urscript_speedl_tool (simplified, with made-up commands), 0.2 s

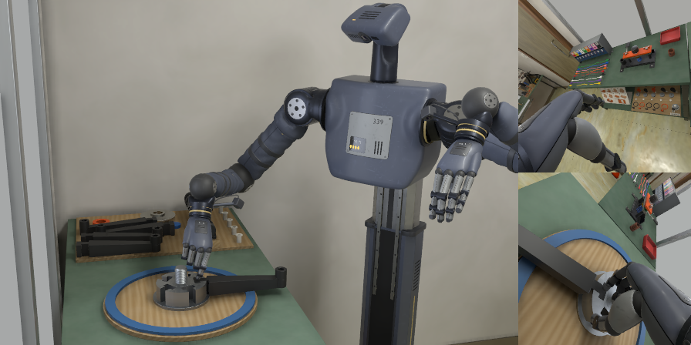R -150 715 1603, -20 98 9, 17 12 -98, 28, tips 15 16 125, 14 75 125, 6 43 74, -10 40 66, -22 39 60. L 383 412 1251, 0 100 0, 57 0 82, 96, tips 15 12 123, 21 -106 124, 4 -106 125, -13 -107 122, -28 -104 102. Base. Camera 796, 0 27 96, 100 -2 0

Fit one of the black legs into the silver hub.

right: speedl(in_tool([-0.003, -0.003, -0.009, 0.00, 0.00, 0.00]), a=5)
right: rq_move(178)
right: set_thumb([0.000, 0.000, 0.000])
right: set_index([0.002, 0.008, 0.003])
right: set_middle([0.000, 0.000, 0.000])
right: set_ring([0.000, 0.000, 0.000])
right: set_little([0.000, 0.000, 0.000])
left: speedl(in_tool([0.000, 0.000, 0.000, 0.00, 0.00, 0.00]), a=5)
left: rq_move(0)
left: set_thumb([0.000, 0.000, 0.000])
left: set_index([0.000, 0.000, 0.000])
left: set_middle([0.000, 0.000, 0.000])
left: set_ring([0.000, 0.000, 0.000])
left: set_little([0.000, 0.000, 0.000])
set_base([0.000, 0.000, 0.00])
